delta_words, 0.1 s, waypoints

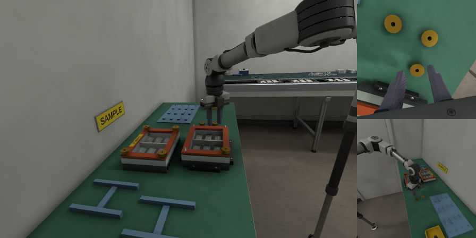R 131 305 728, 0 100 -1, 93 0 37, 35. Base. Camera 346, -2 36 93, 100 6 0

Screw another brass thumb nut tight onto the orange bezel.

R down 2 tipaway 0 B500500500
